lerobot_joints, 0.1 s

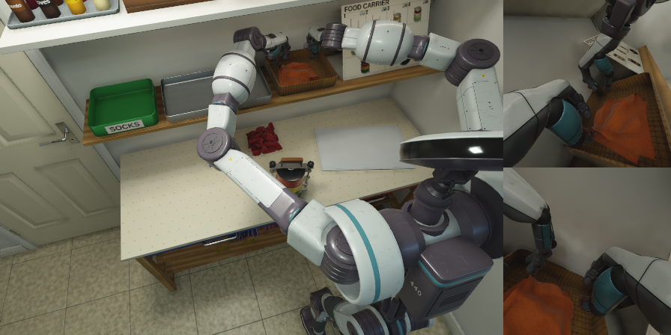R joints 121 28 -101 84 50 -69 77, 925 -83 1273, 31 -6 -95, 93 -18 32, 27, tips 21 34 153, 30 82 155, 6 82 154. L joints 100 31 -66 68 101 -55 -28, 917 66 1273, 20 -29 -94, -51 79 -35, 22, tips 22 -37 153, 30 -79 155, 6 -80 155. Torso joints 530. Base. Camera -137 478 2036, 56 -14 -81, -27 -96 -2
{"right_j1.pos": 121.0, "right_j2.pos": 28.5, "right_j3.pos": -100.9, "right_j4.pos": 84.3, "right_j5.pos": 50.5, "right_j6.pos": -68.6, "right_j7.pos": 76.8, "right_grip.pos": 23, "right_thumb_x.pos": 21.3, "right_thumb_y.pos": 34.4, "right_thumb_z.pos": 153.2, "right_index_x.pos": 29.9, "right_index_y.pos": 81.9, "right_index_z.pos": 154.6, "right_middle_x.pos": 5.8, "right_middle_y.pos": 82.0, "right_middle_z.pos": 154.5, "left_j1.pos": 99.7, "left_j2.pos": 31.5, "left_j3.pos": -65.6, "left_j4.pos": 67.7, "left_j5.pos": 101.0, "left_j6.pos": -55.3, "left_j7.pos": -28.1, "left_grip.pos": 19, "left_thumb_x.pos": 21.6, "left_thumb_y.pos": -36.7, "left_thumb_z.pos": 152.9, "left_index_x.pos": 30.3, "left_index_y.pos": -79.3, "left_index_z.pos": 154.9, "left_middle_x.pos": 6.0, "left_middle_y.pos": -79.8, "left_middle_z.pos": 154.8, "t1.pos": 529.5, "forward.pos": 0.0, "left.pos": 0.0, "turn_left.pos": 0.0}

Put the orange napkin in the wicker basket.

{"right_j1.pos": 121.2, "right_j2.pos": 28.6, "right_j3.pos": -100.7, "right_j4.pos": 84.1, "right_j5.pos": 52.0, "right_j6.pos": -68.3, "right_j7.pos": 75.4, "right_grip.pos": 23, "right_thumb_x.pos": 21.1, "right_thumb_y.pos": 34.4, "right_thumb_z.pos": 153.1, "right_index_x.pos": 29.7, "right_index_y.pos": 82.6, "right_index_z.pos": 154.9, "right_middle_x.pos": 5.8, "right_middle_y.pos": 82.5, "right_middle_z.pos": 154.8, "left_j1.pos": 100.2, "left_j2.pos": 31.6, "left_j3.pos": -65.9, "left_j4.pos": 67.9, "left_j5.pos": 100.5, "left_j6.pos": -55.8, "left_j7.pos": -26.9, "left_grip.pos": 19, "left_thumb_x.pos": 21.3, "left_thumb_y.pos": -35.8, "left_thumb_z.pos": 153.4, "left_index_x.pos": 30.3, "left_index_y.pos": -79.2, "left_index_z.pos": 154.9, "left_middle_x.pos": 6.0, "left_middle_y.pos": -79.8, "left_middle_z.pos": 154.8, "t1.pos": 529.6, "forward.pos": -0.1, "left.pos": 0.2, "turn_left.pos": 0.0}
